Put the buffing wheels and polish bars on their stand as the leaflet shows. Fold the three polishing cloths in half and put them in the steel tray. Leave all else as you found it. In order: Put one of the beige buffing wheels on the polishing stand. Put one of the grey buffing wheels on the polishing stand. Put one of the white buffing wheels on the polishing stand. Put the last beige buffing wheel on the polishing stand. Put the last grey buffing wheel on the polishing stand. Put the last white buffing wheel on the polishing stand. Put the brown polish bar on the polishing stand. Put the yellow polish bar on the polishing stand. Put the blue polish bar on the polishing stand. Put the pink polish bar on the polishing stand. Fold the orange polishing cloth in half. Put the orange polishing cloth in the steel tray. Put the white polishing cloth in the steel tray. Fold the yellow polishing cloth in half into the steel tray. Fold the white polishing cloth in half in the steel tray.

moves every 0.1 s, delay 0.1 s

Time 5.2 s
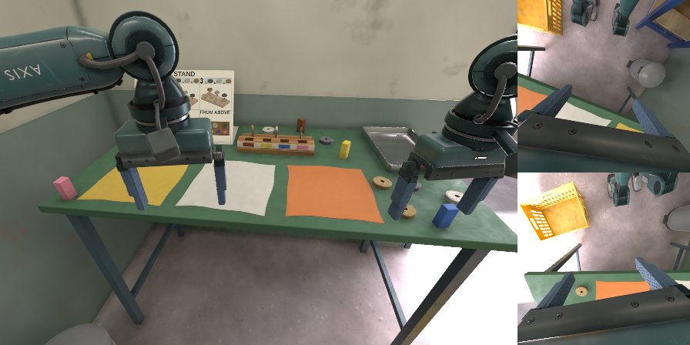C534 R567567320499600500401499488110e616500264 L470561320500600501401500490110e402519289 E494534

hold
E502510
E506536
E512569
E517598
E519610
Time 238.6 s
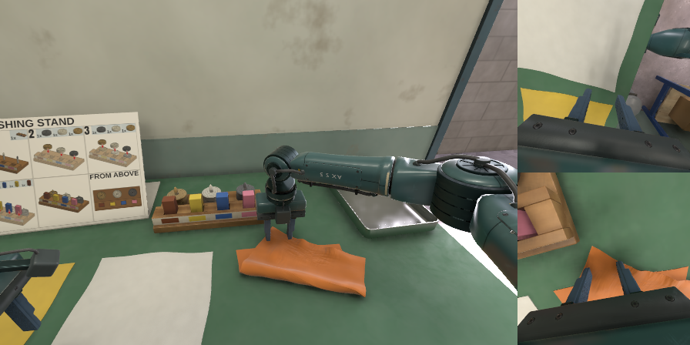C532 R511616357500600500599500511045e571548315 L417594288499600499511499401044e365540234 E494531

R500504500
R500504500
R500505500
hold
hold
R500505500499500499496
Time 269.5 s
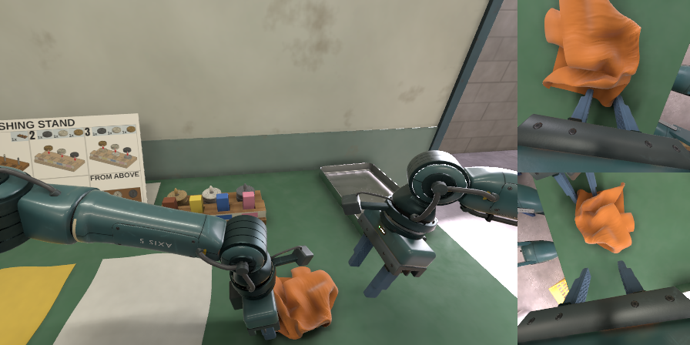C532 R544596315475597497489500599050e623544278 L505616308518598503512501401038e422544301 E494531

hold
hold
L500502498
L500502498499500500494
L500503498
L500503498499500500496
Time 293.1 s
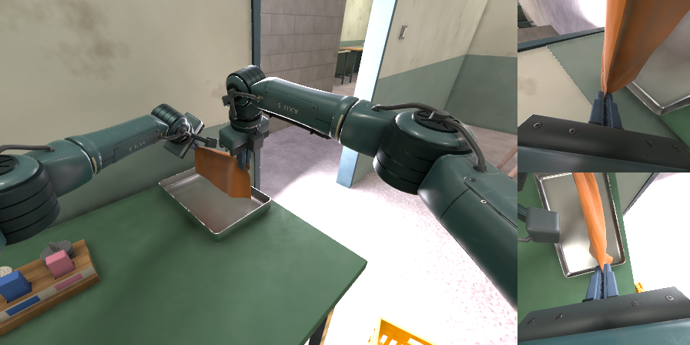C532 R488576380491596528571486569003e548532315 L451576418501561579447567448003e427541302 E494531

hold
hold
hold
hold
hold
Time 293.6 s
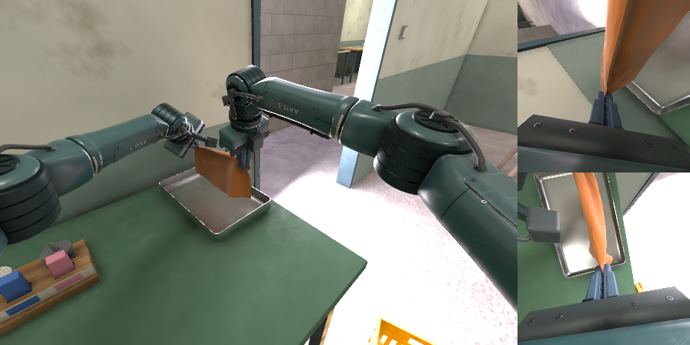C532 R488576380491596528571486569003e548532315 L451576418501562579447567448003e427541303 E494531

hold
hold
hold
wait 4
R502502502 L502503503501499499500
R504505505 L504506505502499499500
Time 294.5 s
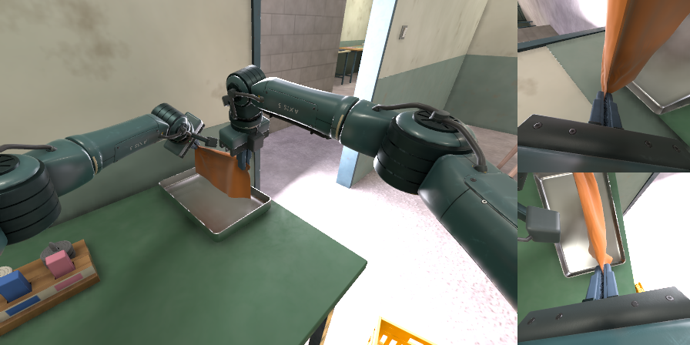C532 R488576380491596528571486569003e548532315 L451576418501561579447567448003e428541303 E494531

R506509507 L506510507504499498500
R505511507501500499500 L505511508504499498500
R504512506 L504512507504499498500
R502512504501500499500 L503512505503499498500
R501512503501501498500 L501512503502499499500
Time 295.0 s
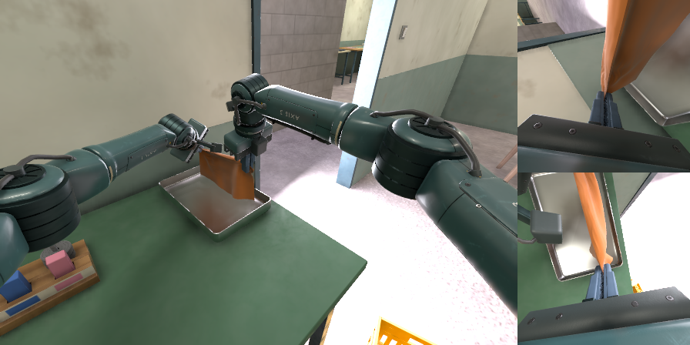C532 R490582384492595529571485569003e548535315 L454582421501557582450572451003e433546303 E494531

R500511501502501498500 L499511502
R498510499502500498500 L498511500
R497510497502500499500 L496510497
R492510493502500498500 L491510493498500501500
R489509490502500497500 L487509490497500502500
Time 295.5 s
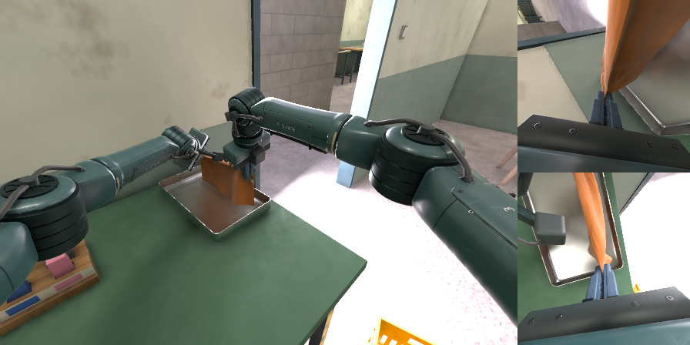C532 R489587383495595532571481568003e548537316 L453587421501556583451573452003e431548303 E494531

R486509488503500497500 L487509488497501503500
R486510488503500497500 L486510487497501503500
R486512488503500498500 L486512488496501502500
R486514488502500498500 L486514488496501502500
R487515488502500497500 L487516488496501502500
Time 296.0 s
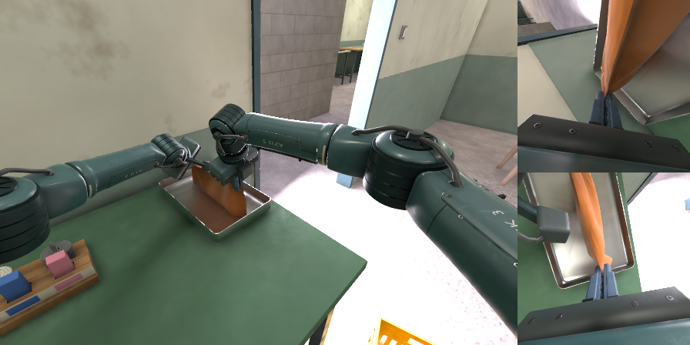C532 R482593377500593536569474567003e545539315 L445593415500561579447567448003e420548301 E494531

R487516489502500497500 L486517488496501502500
R488516490502500498500 L488516489496501502500
R489517490502500498500 L489517490496501503500
R490516491502500498500 L490517491495501502500
R491516492502500499500 L491516492495502502500
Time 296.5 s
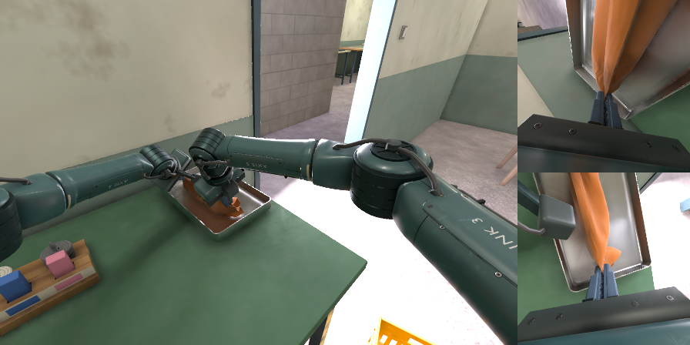C532 R476602371504592540568469566003e540543314 L439602409498567575443561444003e414550298 E494531

R492516494502500499500 L492515493495502501500
R493515495501500499500 L494515494496501501500
R495513496 L495513496496501501500
R497510497500500499500 L497510497497501501500
L499505499
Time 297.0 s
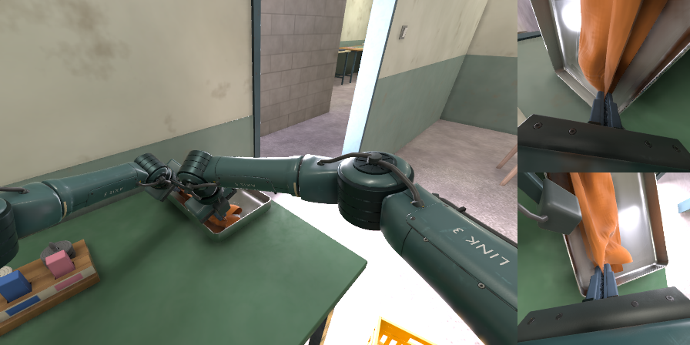C532 R472609368505591541568466565003e536546314 L436609406499572569441555441003e414552298 E494531

hold
hold
hold
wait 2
R502494501500500501500 L501494501
R504488502499500502500e507490502 L503487503501500500500e500496500
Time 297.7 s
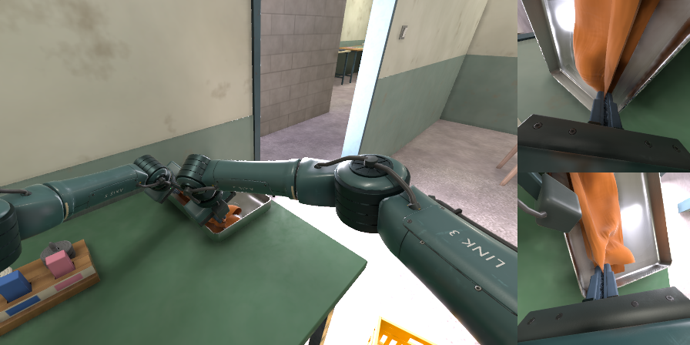C532 R472609368505591541567466566003e537546314 L436610406499573569440555441003e414552298 E494531

R505480504498500503500 L505479504502499499500e500488501
R505475504497499503500 L506475503502499499500e500483502
R505472502496500504500 L505472502
R504471500496500504500 L503471501501500500500
R502470499496500504500 L502470500
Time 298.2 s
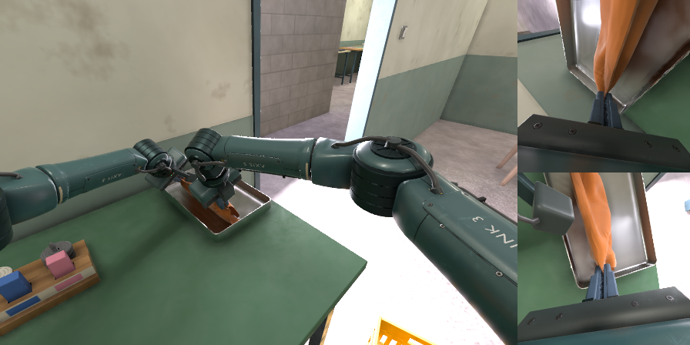C532 R475597369499593536569474567003e542539315 L438597407499571571441557442003e413545298 E494531

R501468497495500504500 L501468498
R500467494495500505500 L500466494499500500500
R499467492494500505500 L499465492
R498472490494500504500 L499472490498501501500
R497480489495500504500 L498481489497501501500
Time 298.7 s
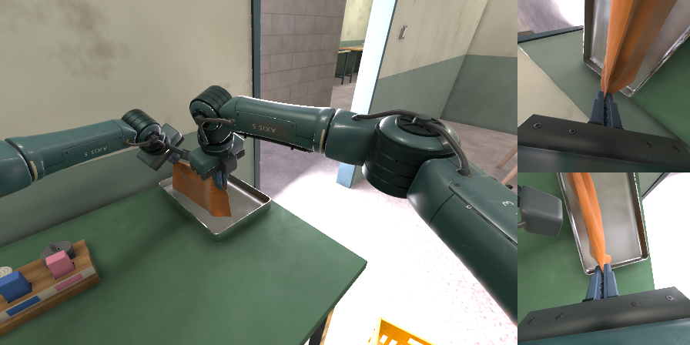C532 R475580366492596527571486569003e545532315 L438579404499572570441556442003e409536296 E494531

R496490486496501503500 L495490487497501501500
R494497484496501503500 L494495485496501502500
R490499480496500502500 L490499480495501502500
R487500477496500502500 L488499477495501502500
R483500473496500502500 L484500473494501503500
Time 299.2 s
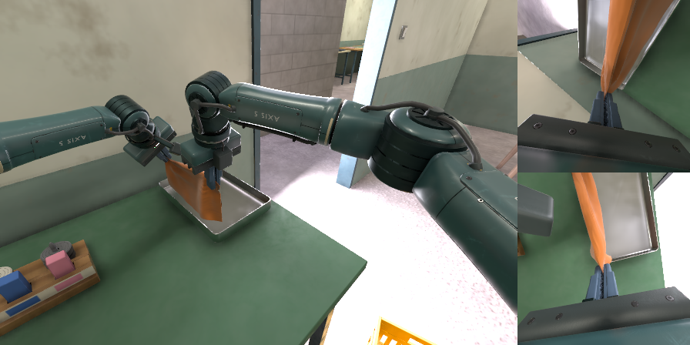C532 R471577357487597520572495570003e546531314 L434577394498577564438549439003e401532291 E494531

R481500470497500502500 L482499470492502503500
R479500467497500501500 L480500467491502503500
R479499466498500501500 L479500466491501503500
R481500470 L481500470493501503500
R486500477499500500500 L486500477494501503500
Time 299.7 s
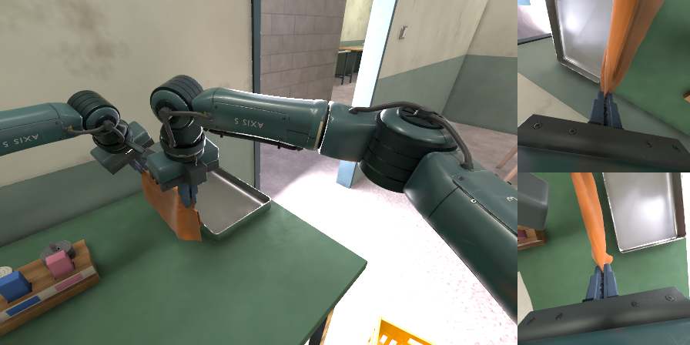C532 R461577340485598516572499570003e542530314 L424576378495584553434537435003e390529282 E494531

R492500489499500500500 L493500488
hold
R500500500
hold
hold
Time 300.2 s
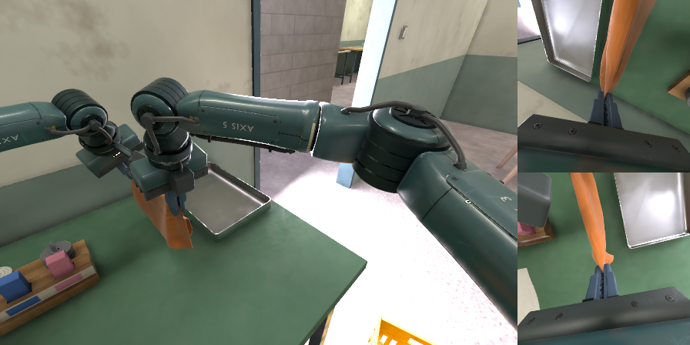C532 R459576337485598515572500570003e540530313 L422576375494586551433534434003e389529281 E494531

hold
hold
hold
hold
hold
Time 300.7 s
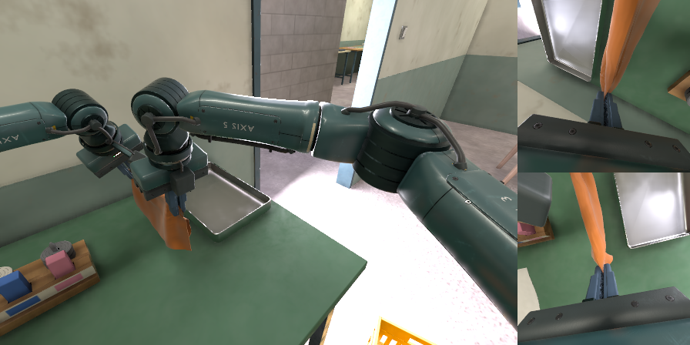C532 R459576337485598515572500570003e540530313 L422576375494586551433534434003e389529281 E494531

hold
hold
hold
hold
hold
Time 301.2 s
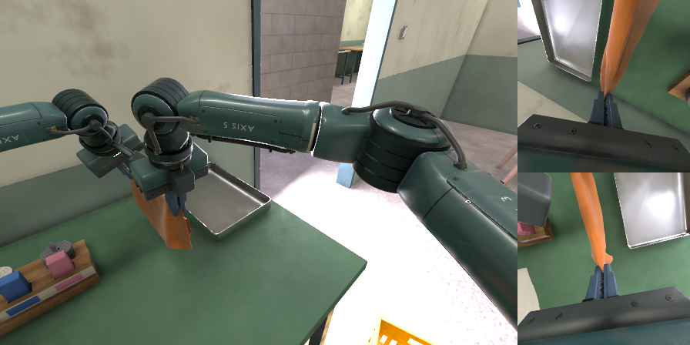C532 R459577337485598515572500570003e540530313 L422576375494586551433534434003e389529281 E494531

hold
hold
hold
hold
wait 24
R496500506 L496500505
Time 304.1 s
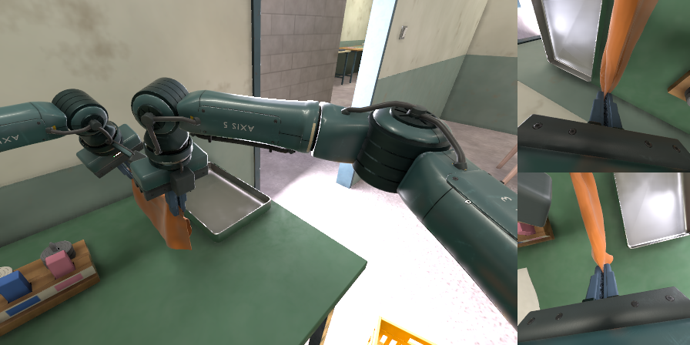C532 R459576337485598515572500570003e540530313 L422576375494586551433534434003e389529281 E494531

R492501512 L492501512
R490503519 L489503520
R490505523 L489505524
R493506525 L493507524501500501500
R498508522500500500500 L498509521
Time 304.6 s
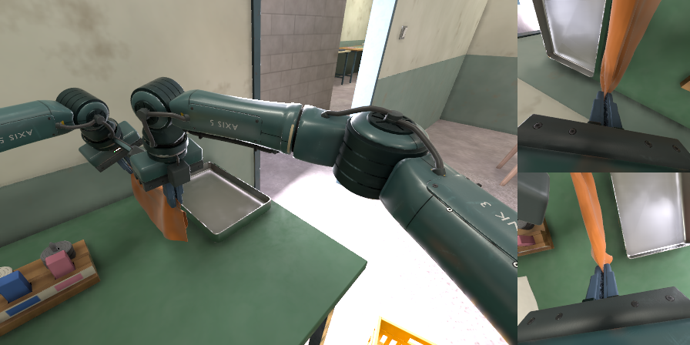C532 R454578347486598515572500570003e532532311 L417578385493586551433534434003e394531286 E494531

R504511520499500500500 L504511519502499501500
R509515518499500501500 L509515518503499500500
R515521518498500503500 L514521518505499500500
R519525519498500503500 L517525519507498499500
R520526519498500503500 L520526519508498499500
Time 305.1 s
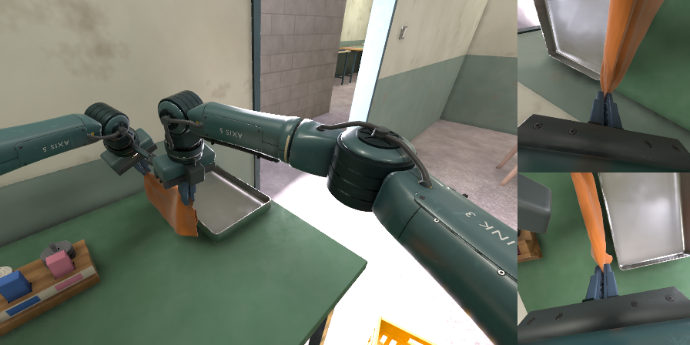C532 R460588357483598512572504570003e534538313 L423588395493582557434539435003e402537292 E494531

R519525517498500503500 L519525518508498499500
R520523517499500503500 L519523516508498499500
R520521517499499503500 L519521516508497498500
R518516515500499502500 L517516515507497499500
R516514514500500502500 L515512513506498499500
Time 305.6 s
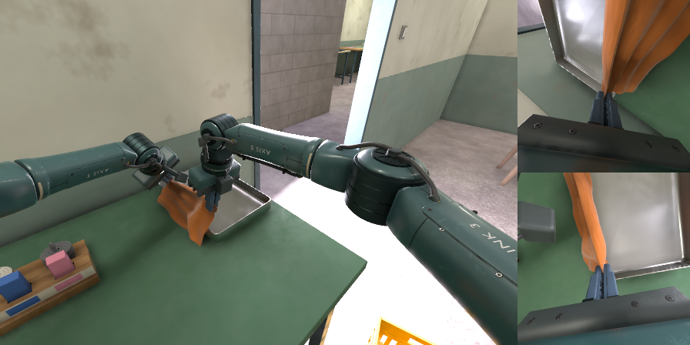C532 R470599366478597510571509570003e541545315 L433599403492574567438549438003e411545297 E494531

R515512513500500503500 L514508512506498499500
R515511512500499503500 L513506512506497499500
R515509512500499502500 L514506511505497499500
R515508512500499502500 L513505510505497499500
R514507512500499502500 L513503511506497499500
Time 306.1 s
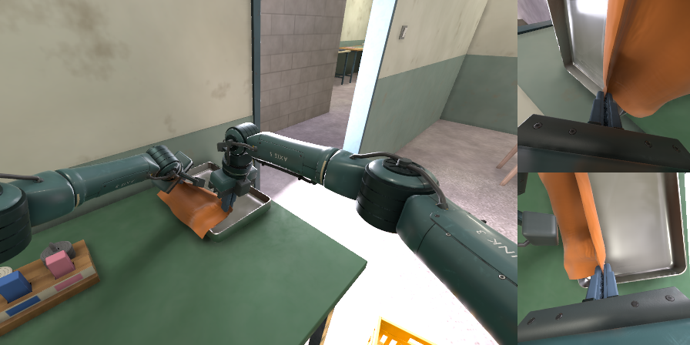C532 R477605373474596510569512571003e546549315 L440603409490567573442556440003e420549300 E494531

R514507512500499502500 L513502511506497499500
R514507512501499502500 L512502510506496499500
R515507512501498502500 L511501510506496499500
R514505512 L511502509505496499500
R513505511501498501500 L511503509505496498500
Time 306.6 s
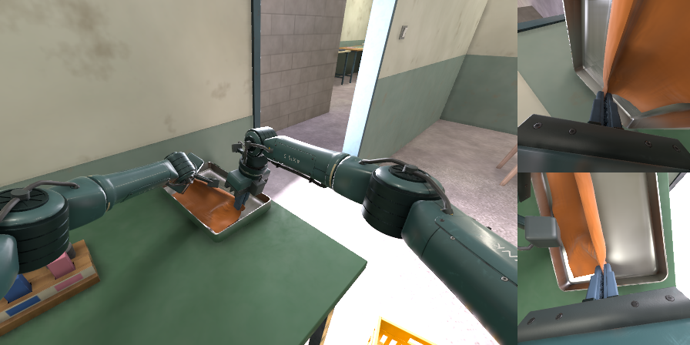C532 R485608380470595510567513573003e548552315 L446604415486560579447563443003e430553302 E494531

R512505510501498502500 L510503509506497498500
R513505510 L510504508506497498500
R512505510501499501500 L510505508506496498500
R511506509501498501500 L509504508506496498500
R509505508501499501500 L508504506505497498500
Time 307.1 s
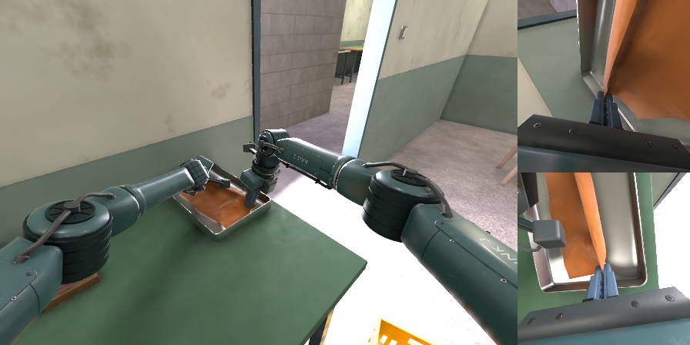C532 R491611385468594511565514575003e549553315 L452606419483552584454571446003e443559302 E494531

R506503505 L505502504504498498500
hold
R501500501
hold
R500500500500499500500
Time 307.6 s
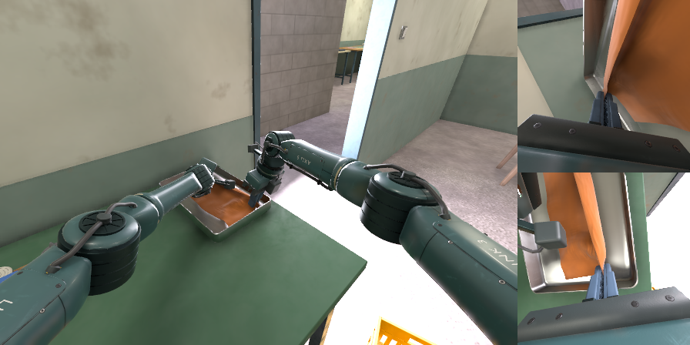C532 R493612386467594511565514575003e548554315 L453607420483550585456573448003e448561302 E494531

hold
hold
R501501501501501502500
R502502503501502503500
R505503506501502504500
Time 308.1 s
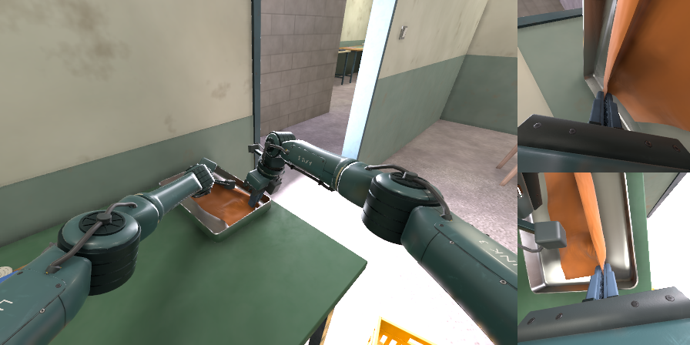C532 R493612387465593512565514575003e550554315 L453607420483550585456573448003e448561302 E494531

R505504507502503505500
R505505506502503505500
R503504504501502504500 L500500500500500500528
R501501502501501502500
hold
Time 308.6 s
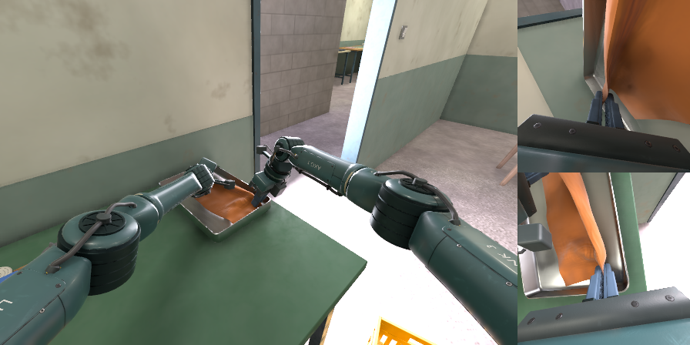C532 R495614389459590516566517573003e553557315 L453607420482550585456573448016e448561302 E494531

R500500500
hold
hold
R500500500500500500521
hold
hold
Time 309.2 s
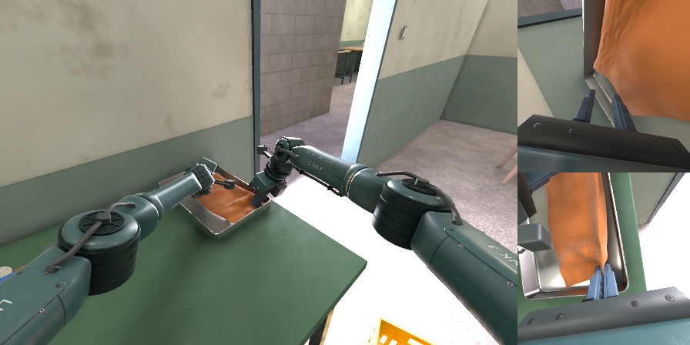C532 R495614389459590516567517573009e554557315 L453607420483550585456573448031e448561302 E494531

hold
hold
hold
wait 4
R501494499 L501494496499501500500
R502488497 L500490491497501501500
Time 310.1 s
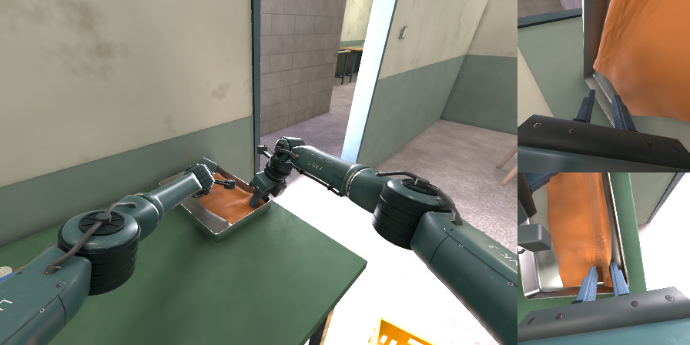C532 R495614389459590516567517573024e554556315 L453607420483550585456573448031e445560302 E494531

R503482496500500500503 L496485485496501501503e458471503
R503476493 L497481478495502501500e456466499
R504470491499499500505 L494476471493502501500e455462497
R502471483499495498500 L492477464489500500500
R499476476499491495504 L489481460485497499506
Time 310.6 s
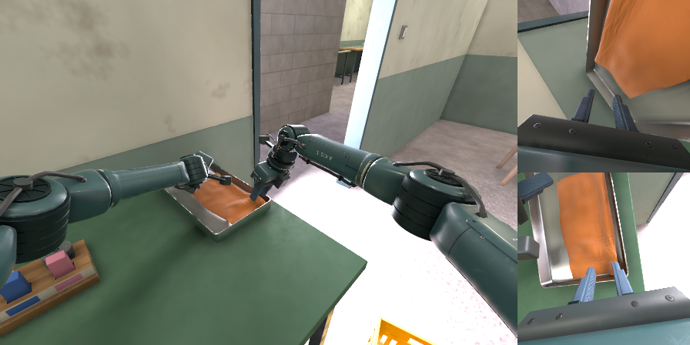C532 R497602386459590515566517573031e563551316 L451597409484557581453567443034e422543301 E494531

R498481471499489493500 L486483457484496498500
R497484469499489492505 L485484456483496498503
R496485468499488492500 L485484456483496498500
R496484468498488492504 L487484456483495499500
R496484468498488492500 L486486455484495498500
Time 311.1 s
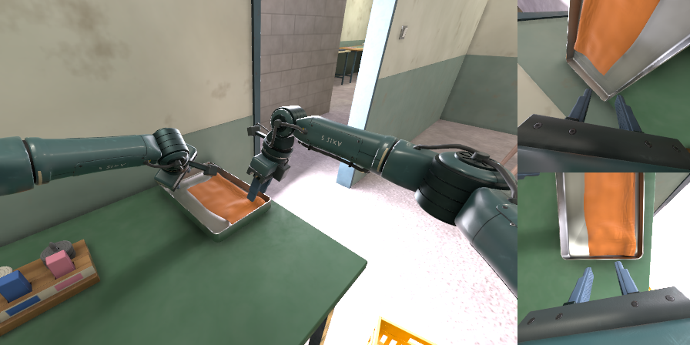C532 R495592370469595507551510585044e568544315 L444588386481578560459549423043e408530294 E494531

R496486468498488492500 L487489454485494497500
R494491466499488493500 L487495452486492495500
R492495465500487494500 L489500451488491493503
R491499463500487494500 L489502449489490492500
R490500463500487494500 L490503449489490492500e475497479
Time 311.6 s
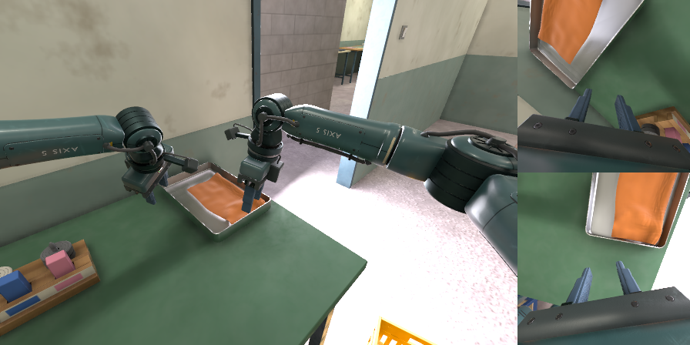C532 R493587352481598501532505595044e568540315 L437585361482591537473532409046e394526285 E494531

R490501462501487494500 L490503449489490492500e476498478
R490501463501487495500 L490503449489489492500e476499476
R490502462500487494500 L490503448488489492500
R490502462500487494500 L490503448488490492500
R490501462501487494500 L490503448489490492500
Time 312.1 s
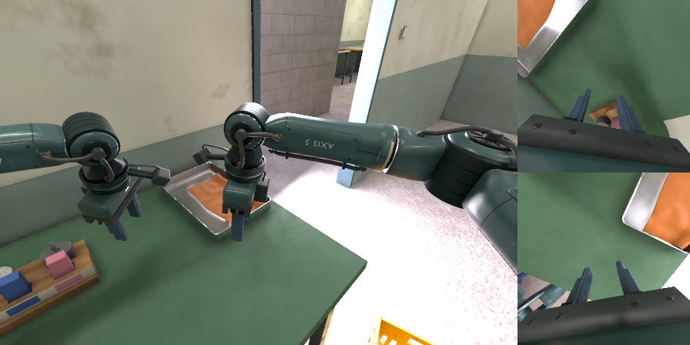C532 R488587332492600499509502600044e565538316 L432587334490598516494516401046e382527272 E494531

R490501464501487495500 L491502450490490493500
R491501470500489496500 L493501459491491494500
R494501478500492497500 L495501469493493495500
R497500488500496498500 L497501483496496497500
L499501494498499499500
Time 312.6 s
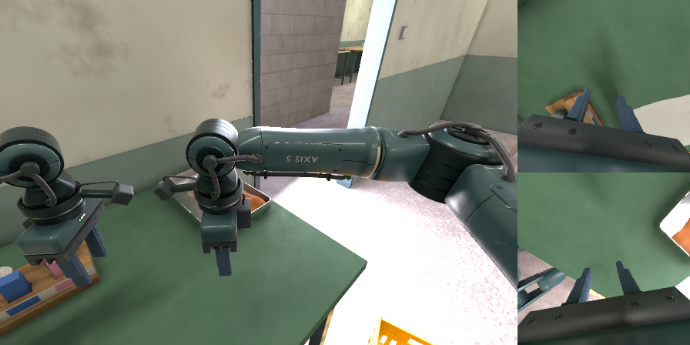C532 R484588316499600500489500599044e559536316 L428588313499600501510501400046e374530260 E494531

hold
hold
L500500500
B499501506
B496504517
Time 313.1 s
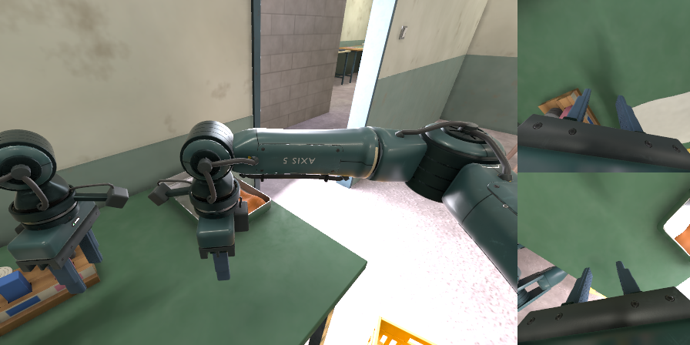C532 R484588316500600500489500599044e558536316 L428588312500600500510500400046e373530259 E494531

B493507531
B491510545
B489512556
B486514564
B484515571
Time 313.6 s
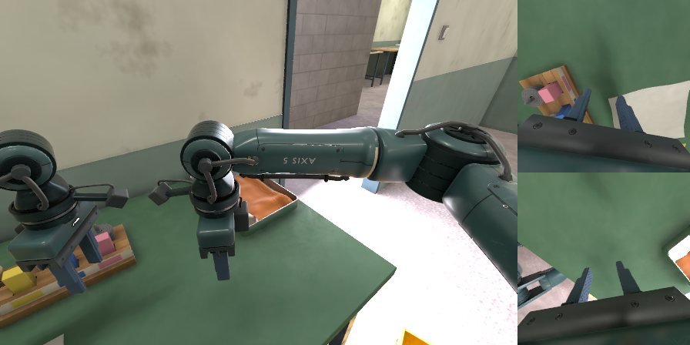C532 R484588316500600500489500599044e555536316 L428588312500600500510500400046e372530255 E494531

B484516575
B483516578
B483516577
B484516574
B486515568
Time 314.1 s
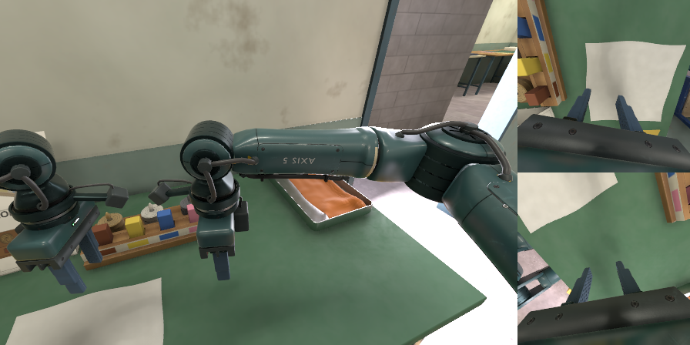C532 R484588316500600500489500599044e555536317 L428588312500600500510500400046e372530256 E494531

B488513559
B489510549
B492508537
B495505524
B498502511
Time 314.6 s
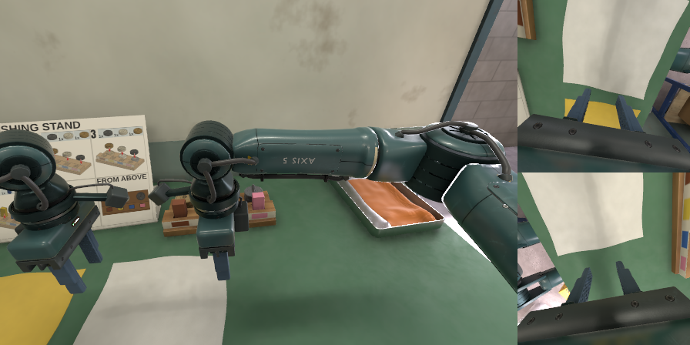C531 R484588316500600500489500599044e558536316 L428588312500600500510500400046e373530259 E494531

hold
hold
hold
hold
hold
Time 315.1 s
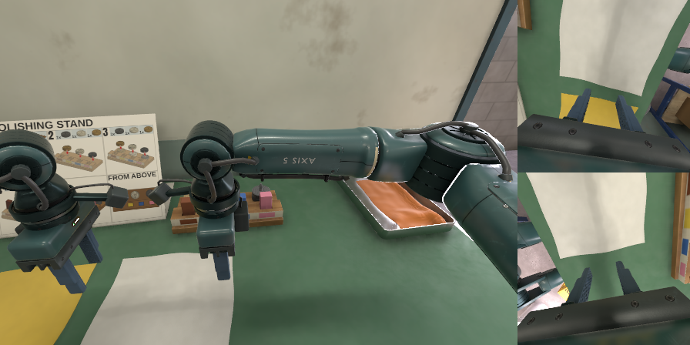C532 R484588316500600500489500599044e559536316 L428588312500600500510500400046e374530260 E494531

hold
R499507499 L499507500
R498515498500501500500 L499515499
R496525497 L498524498500501500500
R495531497500502500500 L497529499500502500500
R495534495 L497533498
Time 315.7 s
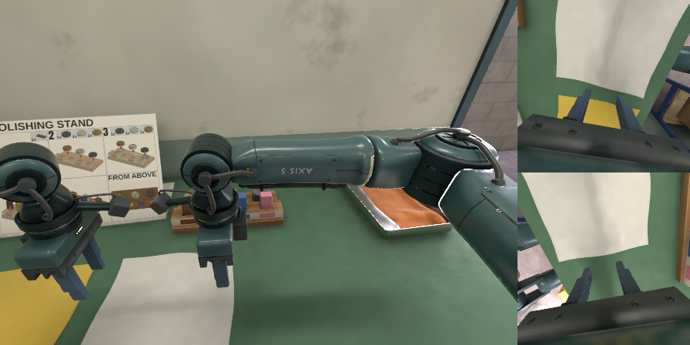C532 R482595315500600500490500600044e557541316 L427595312500600500509500400046e373534260 E494531

R495534496501502500500 L497534498500501500500
R496534497 L498534499
R498532498 L499532499
R499527499 L500526499e501506503
R499520500 L500518500e501502503
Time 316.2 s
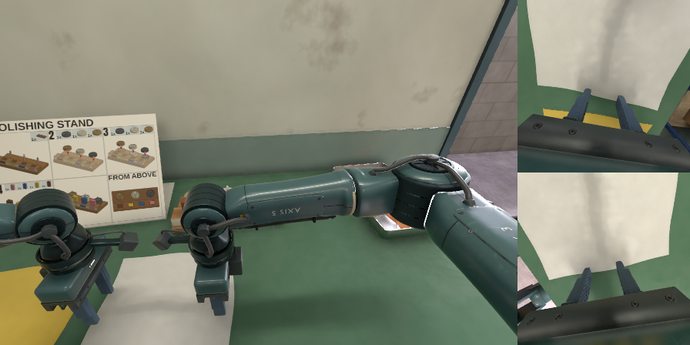C532 R481613313500600500493500600044e555550316 L426613311500600500508500400046e373539262 E494531

R500510500 L500509501
R500503501500500500500 L500503500
R500501500
hold
hold
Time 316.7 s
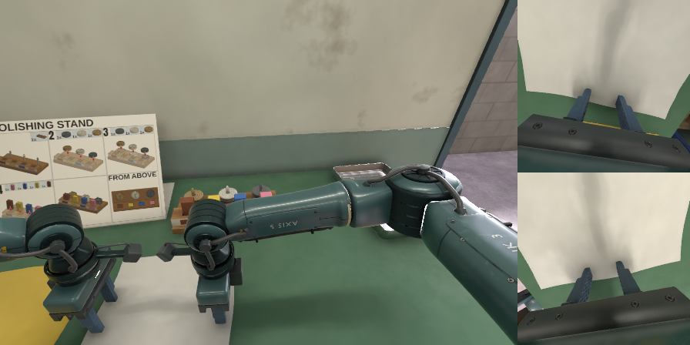C532 R480617313500600500493500600044e555551316 L426616312500600500508500400046e373540262 E494531

hold
R500501500 L500501500
R500502500 L500502500
R500504500 L500503500
R500504500 L500504500500500500497
R500504500 L500505500
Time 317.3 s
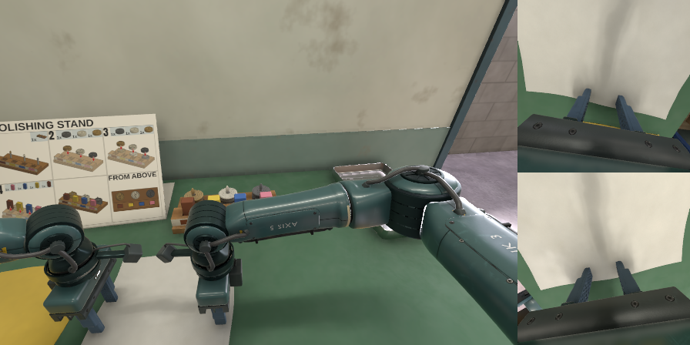C532 R480618313500600500493500600044e555552316 L426617312500600501508501400045e373540262 E494531

R500505500 L500504500499500500490
L500504499
R500504500 L500504499499501500509
hold
R500503500
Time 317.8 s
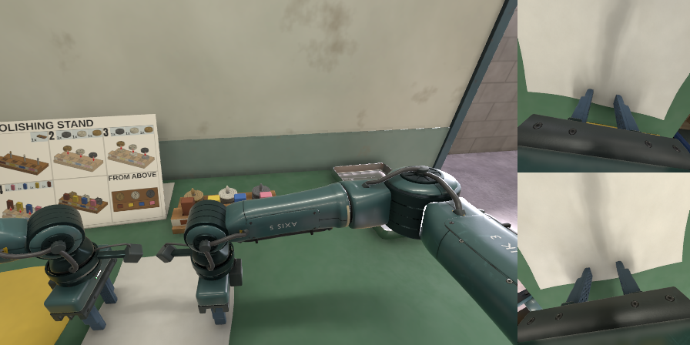C532 R480618314500600500493500600044e555552316 L426617312500600500507500400044e373540263 E494531

R500503500500500500497 L499504501500500500496
hold
R500504501
L500503500
R500503501501500500494 L500504500499500500495
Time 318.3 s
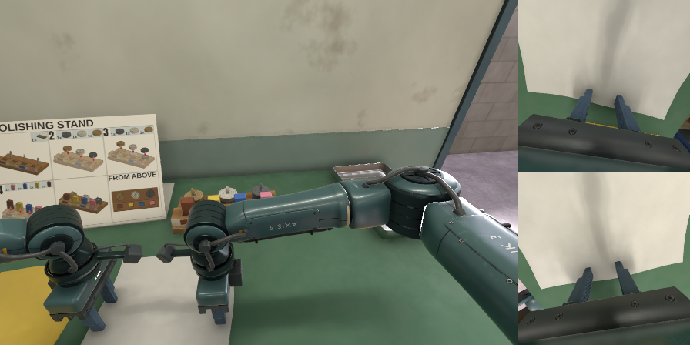C532 R480618313500600499493501600042e555552316 L426617312499600501507501400041e373540263 E494531

hold
hold
R500504502
R500504502500501500495 L500504499499500499495
hold
R501503502
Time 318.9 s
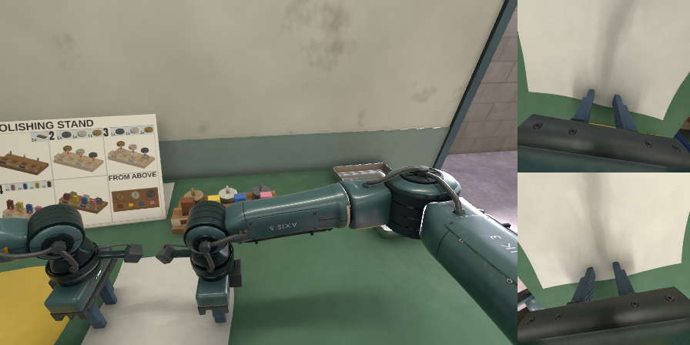C532 R480618313500600499493501600032e555552316 L426617312500600501507501400033e373540263 E494531

R501503502501500500500
R501503502501500500495 L499504498499500500494
hold
R501504502
hold
R501504502501500499494 L500505498499500500495
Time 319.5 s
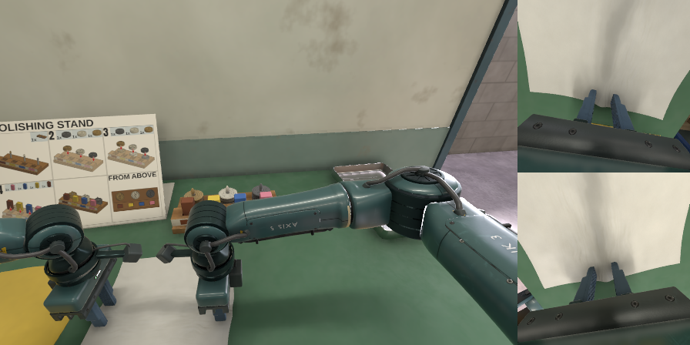C532 R480618313499600499493501600028e555552316 L426617312500600501507501400028e373540262 E494531

hold
R500503502
hold
R501504502500500500495 L499504498498500500494
hold
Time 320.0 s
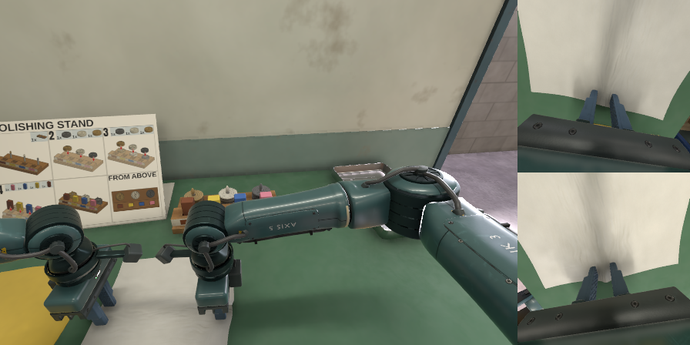C532 R480618313500600499492501600020e554552316 L426617312500600501507501400019e373540262 E494531

R501503502
R501503502501501500500
R501504502501501500494 L499505498499500501495
hold
hold
L499504498499500500500
